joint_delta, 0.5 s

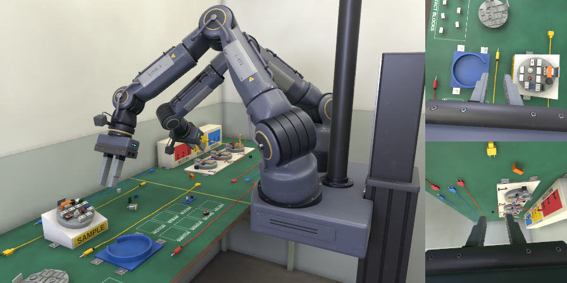R joints -47 67 -27 78 -34 80 -44, 489 -105 157, 0 -77 -64, 100 0 0, 34. L joints -38 52 -64 97 -1 44 82, 488 346 170, 0 45 -89, 100 0 0, 26. Torso joints 535. Base. Camera -156 935 483, 47 -85 -24, -87 -48 -1

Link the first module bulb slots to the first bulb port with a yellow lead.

R511537507487504482518500 L514500503487500503493500 B500500500
